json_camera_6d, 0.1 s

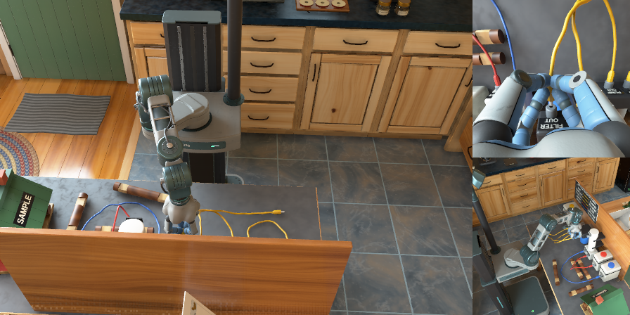R -165 219 1496, -1 64 77, 65 59 -48, 7, tips 0 -12 158, 8 0 157, 0 15 154, -17 0 155. Base. Camera 1401, 1 -68 -73
{"arm": {"position": [-0.165, 0.219, 1.496], "rotation": [0.762, -0.492, 0.420, 0.647, 0.594, -0.478], "gripper": 0.007, "thumb": [0.000, -0.012, 0.158], "index": [0.008, 0.000, 0.157], "middle": [0.000, 0.015, 0.154], "ring": [-0.017, 0.000, 0.155]}, "base": [0.000, 0.000, 0.000]}

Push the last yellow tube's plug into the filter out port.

{"arm": {"position": [-0.166, 0.226, 1.494], "rotation": [0.762, -0.491, 0.422, 0.647, 0.591, -0.482], "gripper": 0.000, "thumb": [0.000, 0.020, 0.135], "index": [-0.032, 0.000, 0.121], "middle": [0.000, -0.019, 0.128], "ring": [0.019, 0.000, 0.127]}, "base": [0.000, 0.000, 0.000]}
